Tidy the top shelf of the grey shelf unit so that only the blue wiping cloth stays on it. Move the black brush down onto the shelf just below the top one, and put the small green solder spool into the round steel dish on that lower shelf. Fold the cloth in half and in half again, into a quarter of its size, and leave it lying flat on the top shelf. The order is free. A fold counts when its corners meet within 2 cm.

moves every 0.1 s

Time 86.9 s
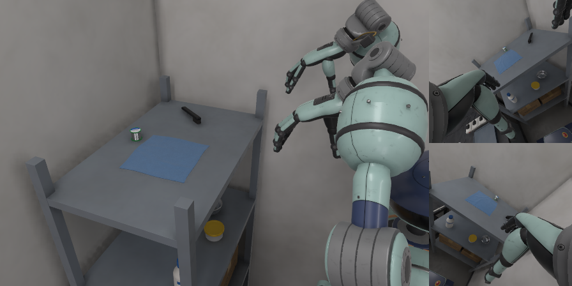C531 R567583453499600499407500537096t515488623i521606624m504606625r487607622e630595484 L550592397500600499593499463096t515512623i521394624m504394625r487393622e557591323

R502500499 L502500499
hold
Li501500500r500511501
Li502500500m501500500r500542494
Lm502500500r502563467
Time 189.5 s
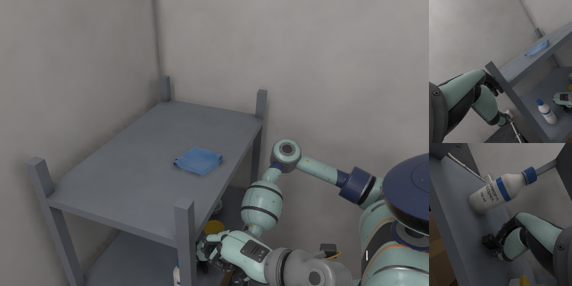C531 R493724430476587543403478491016t514531625i524561625m506563624r490543556e565651477 L506632355463589527572546447053t515487625i524420625m506419625r490460566e550650261

Rt500499500m500502500
Ri500501500m500502500
Rt500495500i500505500m500505501
Rt501492500i500510500m500509501r500498505
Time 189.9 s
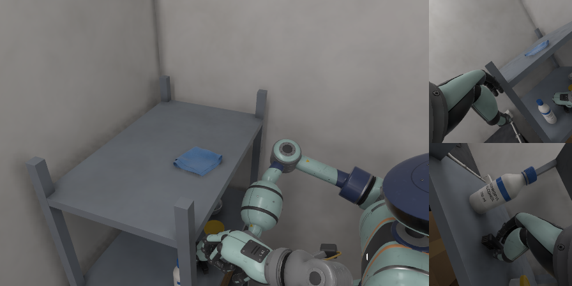C531 R493724430476587543403478491023t514528625i524564626m506568624r490543556e565651477 L506632355463589527572546447053t515487625i524420625m506419625r490460566e550650261

Rt501490500i500512500m500512501r500499505
Rm500508501r500499505
Rr500499505
Rm500499500r500499505
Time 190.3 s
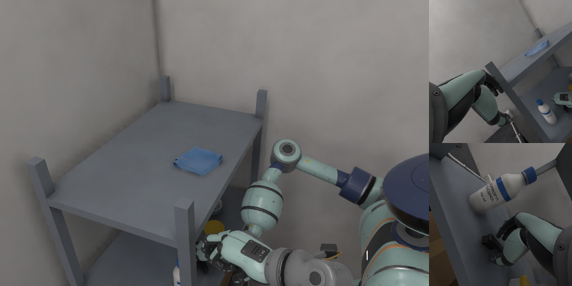C531 R493724430476587543403478491041t515520625i524574626m506577625r490541563e565651477 L506632355463589527572546447053t515487625i524420625m506419625r490460566e550650261

Rt500499500m500499500r500499504
Rt500499500i500501500
R502496499m500499500
R502488499
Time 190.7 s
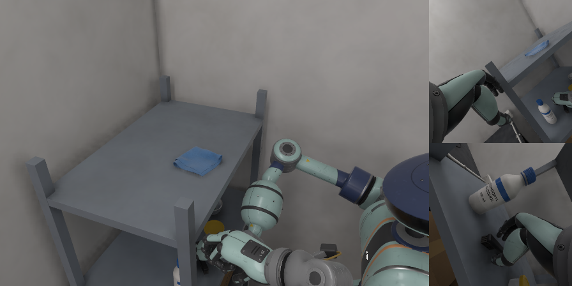C531 R493723430476587543403478491042t515519625i524575626m506576625r490540566e565651477 L506632355463589527572546447053t515487625i524420625m506419625r490460566e550650261

R502478499
R504470499e505486502
R510466498499501500500e507483503
R523467497496503501500e510484508
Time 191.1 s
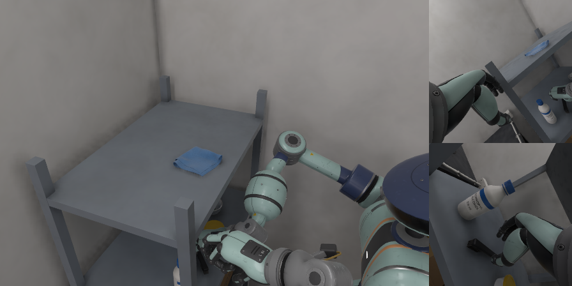C531 R496710429476587542403478492042t515519625i524575626m506576625r490540566e568644478 L506632355463589527572546447053t515487625i524420625m506419625r490460566e550650261

R534469495494505502500e511488511
R540469494493506502500e513487513
R542468492492506502500e513486510
R541466491492506502500e513485509 L501499499
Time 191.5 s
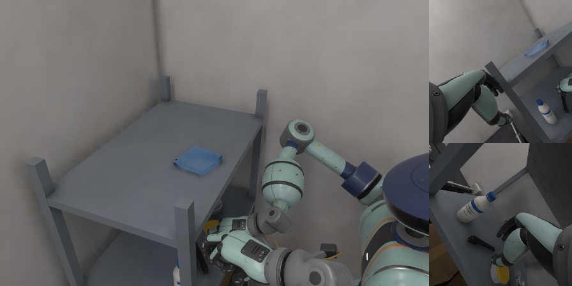C531 R512697426476591534404474502042t515519625i524575626m506575625r490540566e574636483 L506632355463589527572546447053t515487625i524420625m506419625r490460566e550650261

R539464491492506502500e513485507
R536460492492506501500e515484507
R532455494492507500500e516483506
R526451494491507499500e517483505
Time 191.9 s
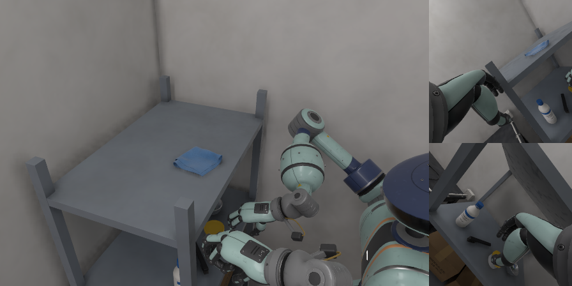C531 R526680423477594526405473514042t515519625i524575626m506575625r490540566e581627485 L506632355463589527572546447053t515487625i524420625m506419625r490460566e550650261

R522450494491507498500e516484504
R518454495492506498500e514487503
R515460496494505499500
R512470497496504499500
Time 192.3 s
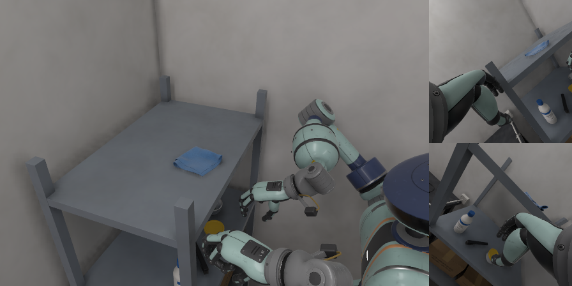C531 R533662421480596517406476524042t515519625i524575626m506575625r490540566e588619486 L506632355463589527571546447053t515487625i524420625m506419625r490460566e550650261

R508480498497502499500
R504490498498501500500
R502497499
hold
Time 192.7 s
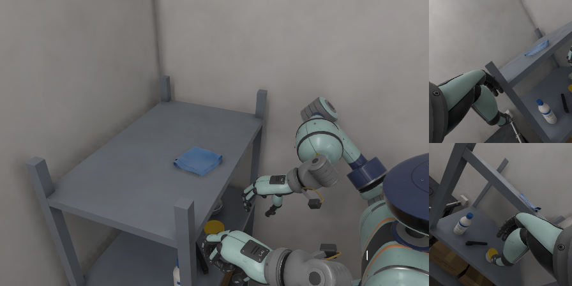C531 R534659421481597515406477526042t515519625i524575626m506575625r490540566e590617485 L506632355463589527572546447053t515487625i524420625m506419625r490460566e550650261

hold
hold
hold
hold
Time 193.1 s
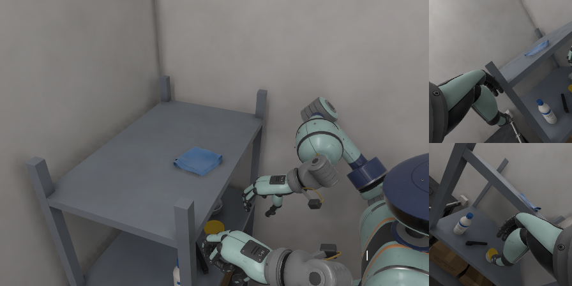C531 R534659421481597515406477526042t515519625i524575626m506575625r490540566e590617486 L506632355463589527572546447053t515487625i524420625m506419625r490460566e550650261

hold
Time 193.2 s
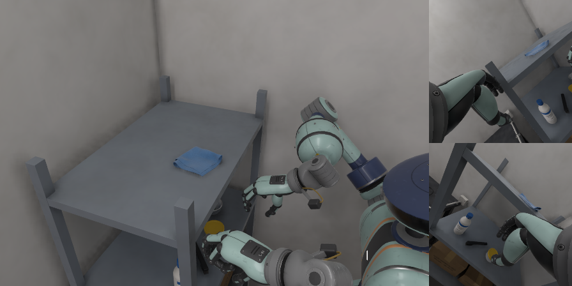C531 R534659421481597515406477526042t515519625i524575626m506575625r490540566e590617486 L506632355463589527572546447053t515487625i524420625m506419625r490460566e550650261

hold
hold
hold
hold
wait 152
done
